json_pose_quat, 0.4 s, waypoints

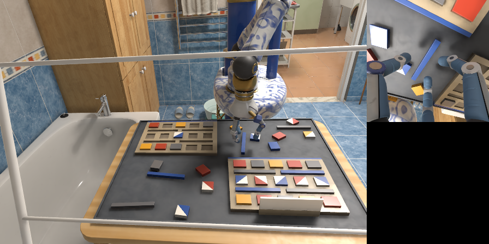R 457 -28 60, 0 1 -100, -11 -99 -1, 52, tips 0 -43 147, 26 15 146, -26 15 146. Base. Camera 1232 -103 593, -84 -14 -52, -12 99 -8
{"arm": {"position": [0.457, -0.028, 0.060], "rotation": [0.005, -0.998, 0.058, 0.001], "gripper": 0.052, "thumb": [0.000, -0.043, 0.147], "index": [0.026, 0.015, 0.146], "middle": [-0.026, 0.015, 0.146]}, "base": [0.000, 0.000, 0.000]}

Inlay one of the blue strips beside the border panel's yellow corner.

{"arm": {"position": [0.457, -0.027, 0.060], "gripper": 0.044, "thumb": [0.000, -0.030, 0.147]}}
